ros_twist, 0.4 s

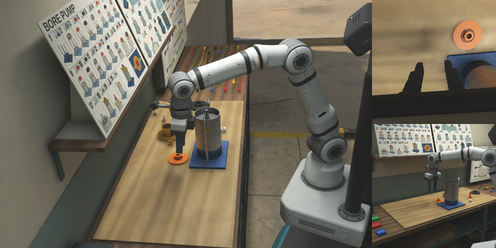R 452 379 132, 9 4 -100, 36 -93 0, 35. Base. Camera -178 1280 871, 48 -71 -51, -86 -51 -9

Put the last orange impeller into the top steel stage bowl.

twist: {linear: {x: 0.072, y: -0.047, z: -0.123}, angular: {x: -0.06, y: 0.15, z: 0.02}}
gripper: {position: 0.035}
cmd_vel: {linear: {x: 0.000, y: 0.000}, angular: {z: 0.000}}
